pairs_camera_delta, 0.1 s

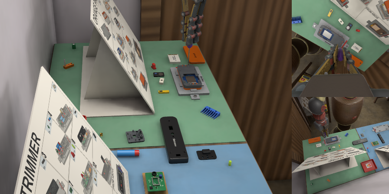R 125 -176 1211, -2 85 53, -67 -41 62, 14. Base. Camera 1418, 2 -85 -53

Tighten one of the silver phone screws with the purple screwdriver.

position x=+3 y=+1 z=+2 rotation rx=+0.0 ry=+0.2 rz=-0.2 grip=-9 | base forward=+0 left=+0 turn_left=+0.0
